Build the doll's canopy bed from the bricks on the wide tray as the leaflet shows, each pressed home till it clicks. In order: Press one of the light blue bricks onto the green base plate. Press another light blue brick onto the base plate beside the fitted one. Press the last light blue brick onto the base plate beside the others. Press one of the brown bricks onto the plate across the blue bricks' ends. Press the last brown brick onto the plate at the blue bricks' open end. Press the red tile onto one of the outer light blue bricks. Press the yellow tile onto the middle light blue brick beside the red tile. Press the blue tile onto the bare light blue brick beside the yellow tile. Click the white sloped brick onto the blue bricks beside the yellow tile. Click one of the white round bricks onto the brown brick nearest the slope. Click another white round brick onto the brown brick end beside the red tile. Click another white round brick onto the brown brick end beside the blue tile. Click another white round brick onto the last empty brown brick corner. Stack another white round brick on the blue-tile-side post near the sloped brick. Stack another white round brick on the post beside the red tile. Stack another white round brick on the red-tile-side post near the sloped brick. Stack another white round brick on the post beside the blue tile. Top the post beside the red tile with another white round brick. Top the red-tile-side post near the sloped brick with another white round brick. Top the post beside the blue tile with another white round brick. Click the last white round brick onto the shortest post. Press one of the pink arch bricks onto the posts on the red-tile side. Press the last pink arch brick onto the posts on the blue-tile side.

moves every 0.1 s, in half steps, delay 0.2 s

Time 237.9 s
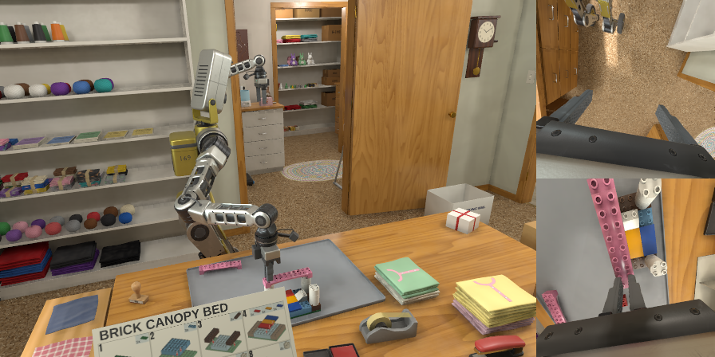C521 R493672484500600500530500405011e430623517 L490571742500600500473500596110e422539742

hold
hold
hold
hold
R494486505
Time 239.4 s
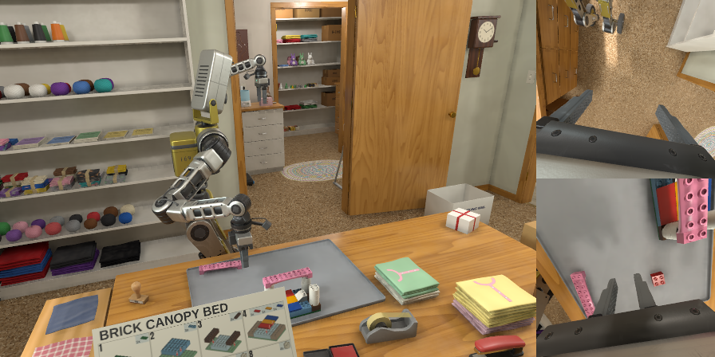C521 R471674509500600500523499403030e404631535 L490571741500600500473500596110e422539742

R434534577500504500506e446522609
R438538575502506499500e454516616
R442538566503506501504e467512614
R462534544e480506583
R481530524e492502545
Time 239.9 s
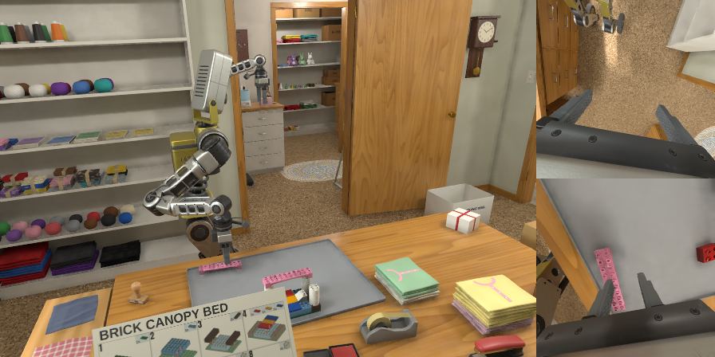C521 R452683530500600500518500402042e388635562 L490571741500600500473500596110e422539742

R491518509500500500500e496498518
Re498500505
hold
hold
hold
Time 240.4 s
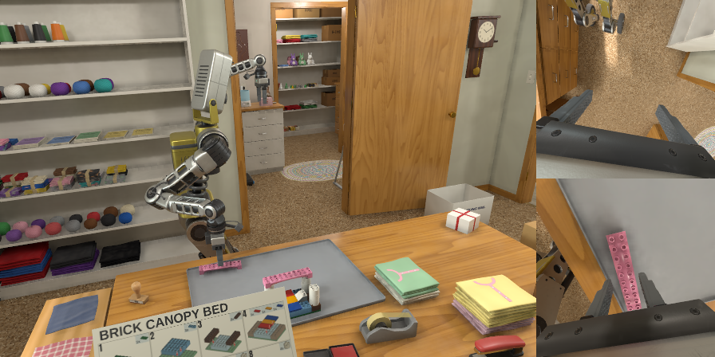C521 R446689537500600500517500401046e385636575 L490571741500600500473500596110e422539742

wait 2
R499508498
R498518496
R499526498
R499530498
R500526500
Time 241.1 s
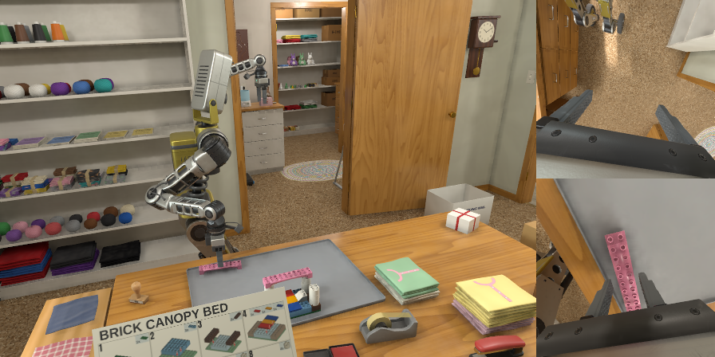C521 R446691537500600500517500401046e385636575 L490571741500600500474500596110e422539742

R500518500
R500508500
hold
hold
R500500500500500500476
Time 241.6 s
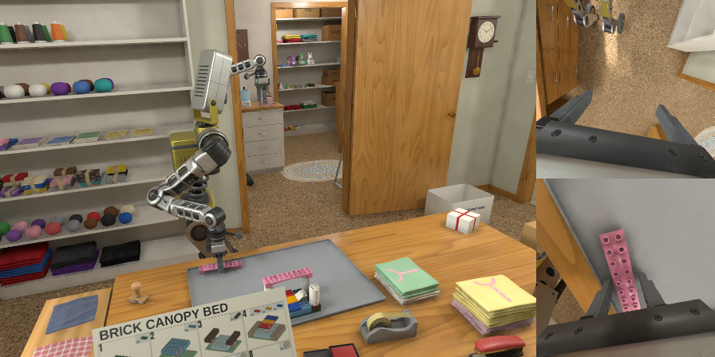C521 R446697537500600500517500401046e386638576 L490571741500600500474500596110e422539742

hold
hold
hold
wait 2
R500484500
R503468496
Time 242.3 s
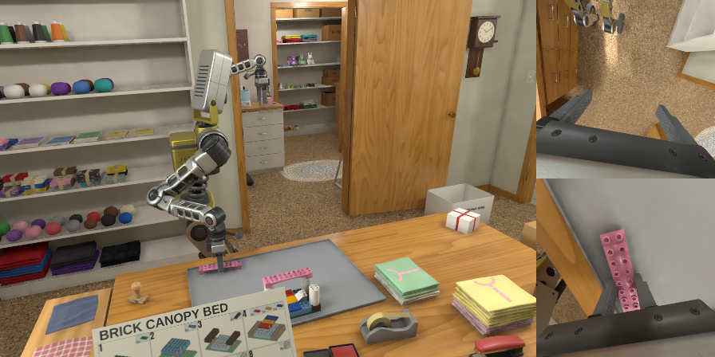C521 R446697537500600500517500401031e386638576 L490571741500600500474500596110e422539742

R519452481500498500500
R538440465
R553442450500496500500e540516412
R562450441500496500500e553518407
R564454437500496500500
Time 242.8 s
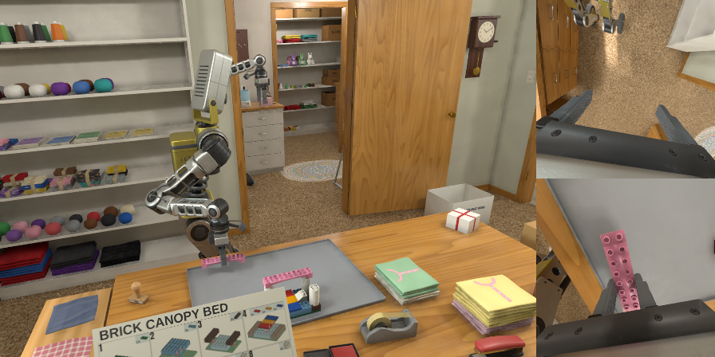C521 R452685531500600500518500402031e387637567 L490571741500600500474500596110e422539742

R564454437
R565454439498496501500
R565456439e560468411
R567460438500496500500e561462417
R568464436
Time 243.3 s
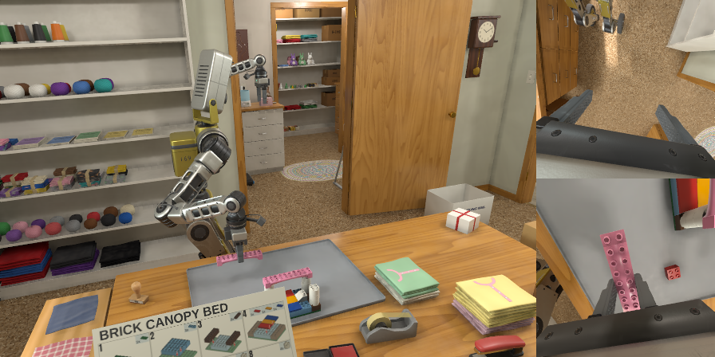C521 R468673516500600500522500402031e404639542 L490571741500600500474500596110e422539742

R571476432499496498500
R572488431499496498500
R572496431499496498500
R574498430497496499500
R574498430497496499500
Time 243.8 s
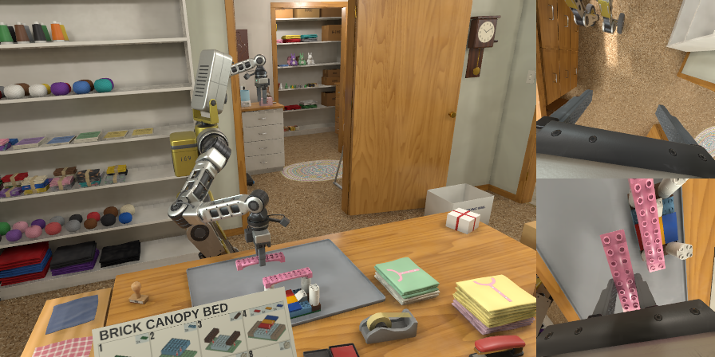C521 R487666498500600501525501403031e423630523 L490571741500600500474500596110e422539742

R572500431498496501500
R569504433500496500500
R564508440499496498500
R541514458
R521518476497498499500
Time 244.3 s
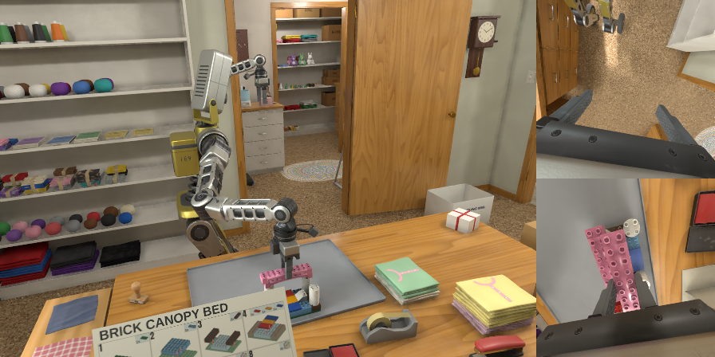C521 R509665478500600501528501404031e445619514 L490571741500600500474500596110e422539742

R506516490
hold
hold
hold
R500500500
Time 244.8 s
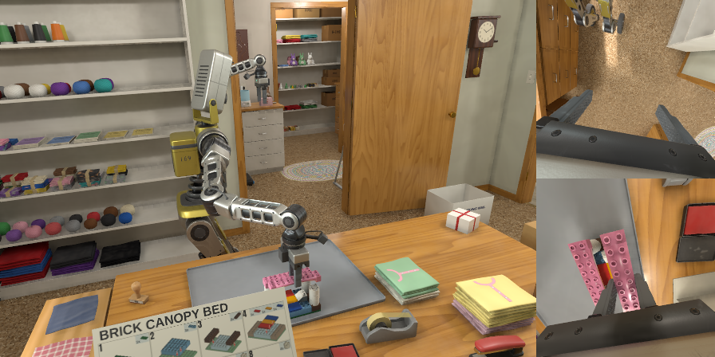C521 R513668473500600500530500404031e453615513 L490571741500600500474500596110e422539742

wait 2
R500512500
R500524500
R501528502
R501526502
R500516500
hold
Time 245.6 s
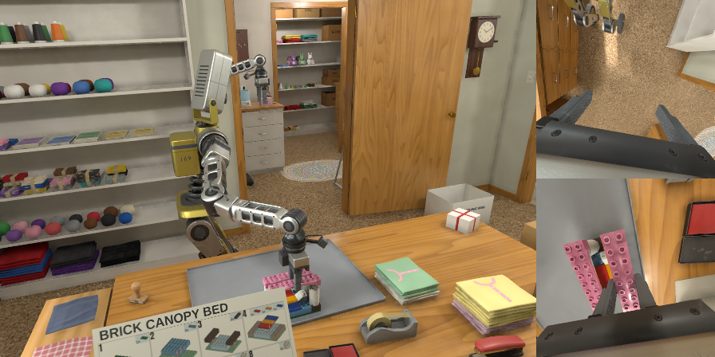C521 R513672473500600500530500405031e453615513 L490571741500600500474500596110e422539742

hold
R500504500
R500510500
R500516500
R500518500
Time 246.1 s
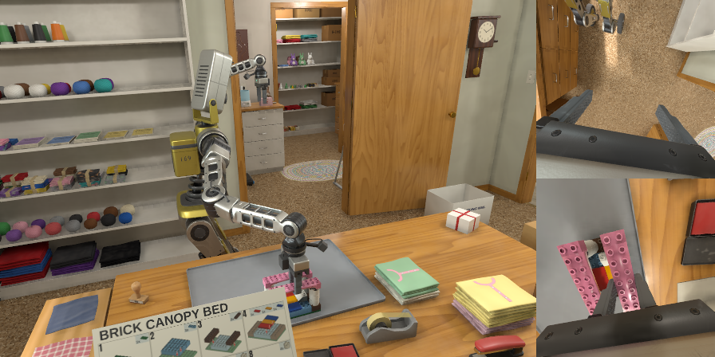C521 R513675473500600500530500404031e453616513 L490571741500600500474500596110e422539742

R500520500
hold
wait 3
R500506500
R500500500
hold
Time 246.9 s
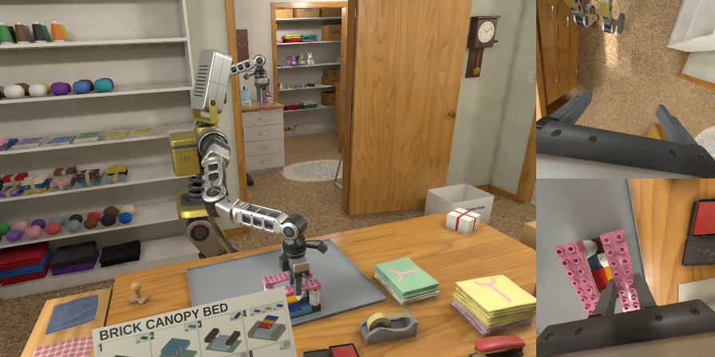C521 R513676473500600500530500405031e454616513 L490571742500600500474500596110e422539742

R500498500500500500510
hold
hold
hold
R500498500
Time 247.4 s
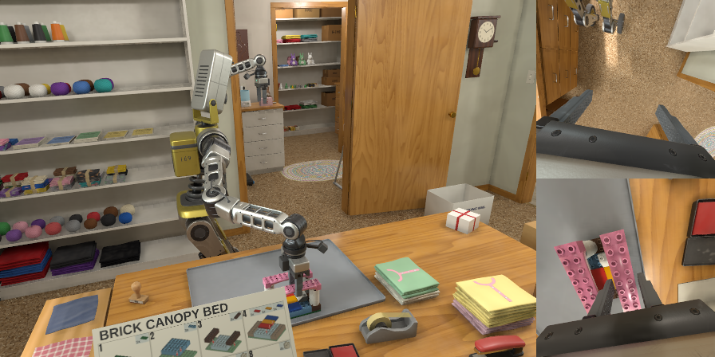C521 R513676473500600500530500405041e453616513 L490571741500600500473500596110e422539742

R500486500
R499468503
R496442509
R490426519500500500506
R476436544
R459458569501500502516
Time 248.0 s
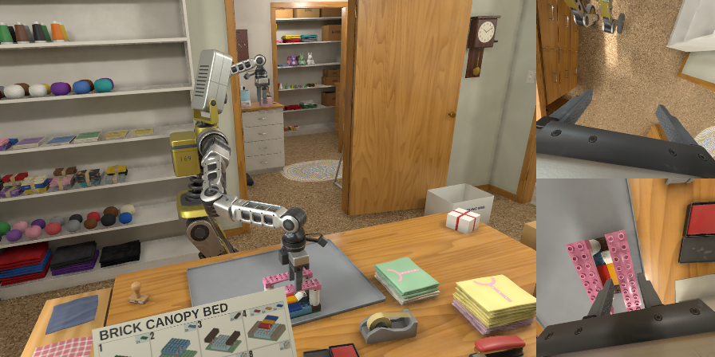C521 R513669474500600500530500404041e452615513 L490571741500600500474500596110e422539742

R450480582e439546518
R450496587501500502515e438546523
R451502588e433524519
R449502589503500501515e433514519
R450502587
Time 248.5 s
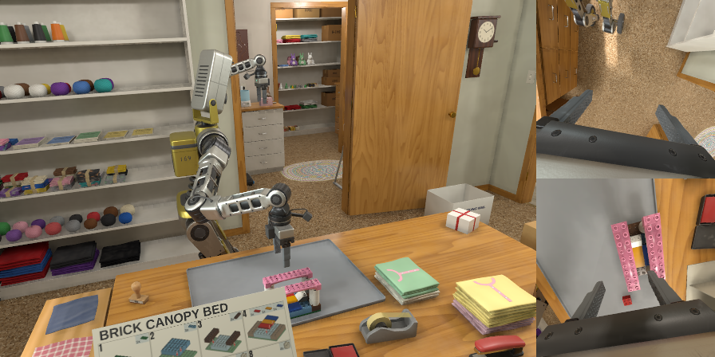C521 R503658492500600499530499405077e438623516 L490571741500600500474500596110e422539742

R456504579503500501518
R468504560
R482502539
R490502519
R497502506
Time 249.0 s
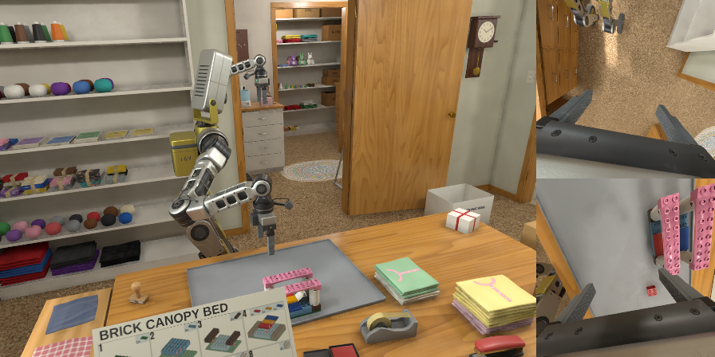C521 R491658511500600499530499404110e424628522 L490571741500600500474500596110e422539742

hold
hold
hold
hold
hold
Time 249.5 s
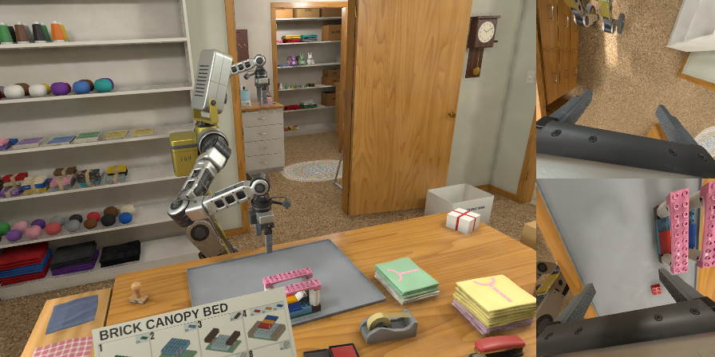C521 R490658515500600500530500404110e423628522 L490571741500600500474500596110e422539742

hold
hold
hold
hold
hold
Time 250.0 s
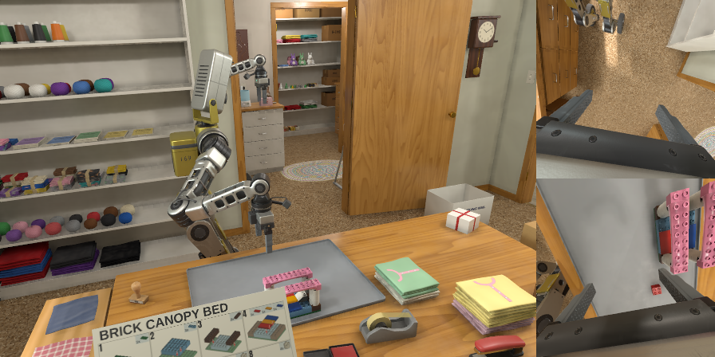C521 R490658515500600500530500404110e423628522 L490571741500600500474500596110e422539742

done
